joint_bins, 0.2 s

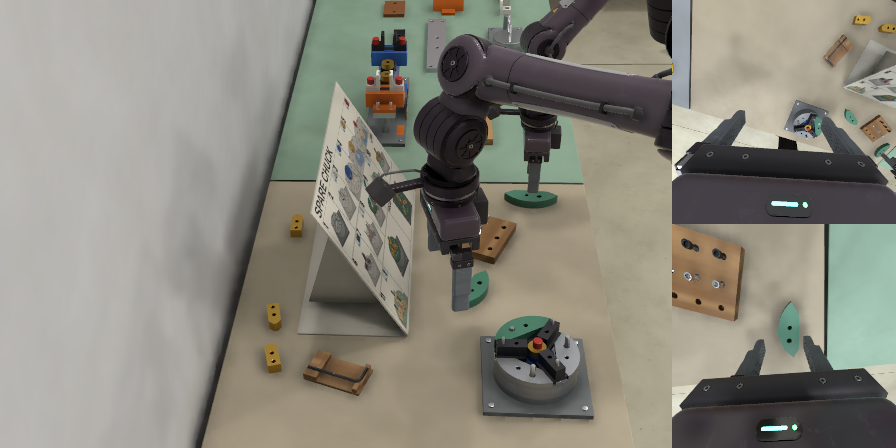R joints 76 113 -123 113 -44 -11 -78, 176 -494 69, 1 0 -100, -31 -95 -1, 55. L joints 123 19 -116 91 -75 31 159, 505 80 368, 0 0 -100, 0 -100 0, 110. Torso joints 891. Base. Camera 757 979 1161, -10 -79 -61, -98 16 -5

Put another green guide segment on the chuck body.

127 126 124 122 135 131 126 127 128 128 128 129 128 128 128 255 128 128 128 128
